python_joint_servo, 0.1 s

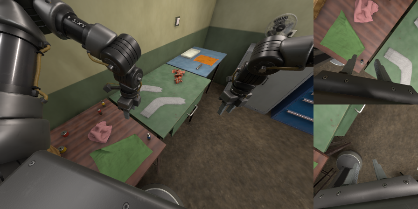R joints 122 20 -127 98 -61 26 -45, 552 -200 230, -1 0 -100, 50 -87 0, 40. L joints 128 27 -120 134 -69 19 99, 402 242 241, 0 18 -98, 100 0 0, 52. Torso joints 754. Base. Head 17 46. Camera 130 24 631, 66 20 -72, 30 -96 0
right.servo_j([2.126, 0.349, -2.219, 1.704, -1.071, 0.461, -0.794])
right.gripper.move(0.040)
left.servo_j([2.240, 0.465, -2.093, 2.331, -1.212, 0.337, 1.733])
left.gripper.move(0.052)
torso.move(0.754)
base.move(0.000, 0.000, 0.000)
head.move(0.300, 0.805)

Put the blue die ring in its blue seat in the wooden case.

right.servo_j([2.132, 0.355, -2.214, 1.720, -1.072, 0.455, -0.784])
left.servo_j([2.245, 0.466, -2.089, 2.345, -1.211, 0.337, 1.746])
base.move(0.027, 0.000, 0.000)
